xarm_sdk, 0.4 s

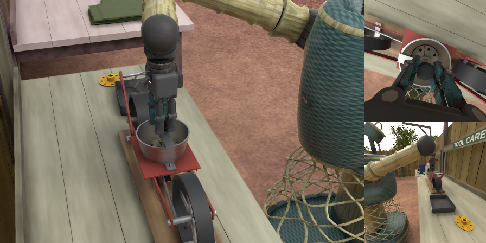R 672 144 220, 0 0 -100, 11 -99 0, 34. Camera 857 1092 861, -20 -81 -55, -97 24 0
arm.set_servo_cartesian([672.1, 144.1, 220.1, 179.8, -0.2, 6.5])
arm.set_gripper_position(259)

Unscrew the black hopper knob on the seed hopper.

arm.set_servo_cartesian([672.0, 143.2, 225.0, 179.8, -0.2, 47.8])
arm.set_gripper_position(186)
